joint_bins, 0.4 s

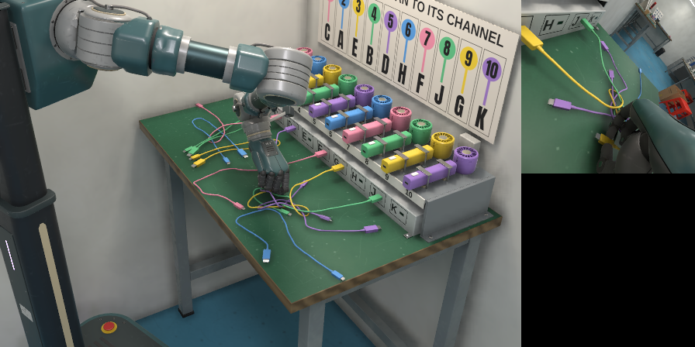R joints 74 54 -116 104 -116 93 -14, 376 -320 5, -10 2 -99, -30 -95 1, 1, tips 18 35 106, 19 56 108, 7 45 63, -10 42 56, -22 42 51. Torso joints 757. Base. Camera -606 -1108 892, 64 54 -55, 64 -76 0

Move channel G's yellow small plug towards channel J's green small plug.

129 129 129 129 130 129 126 1 128 128 128 128 128 128 128 128 128 128 128 128 128 128 128 128 128 128 128
